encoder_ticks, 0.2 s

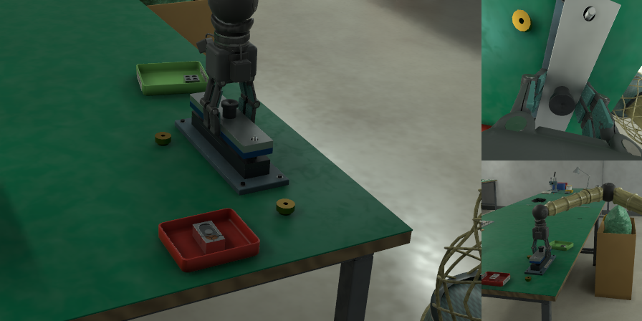R joints 107 25 72 91 105 79 -42, 790 -8 73, -1 0 -100, -97 -24 1, 58. Torso joints 461. Base. Camera 1086 1313 716, -21 -86 -47, -98 21 4
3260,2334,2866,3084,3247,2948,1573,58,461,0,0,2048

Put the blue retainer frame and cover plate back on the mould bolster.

3253,2334,2865,3086,3239,2944,1577,48,461,0,0,2048
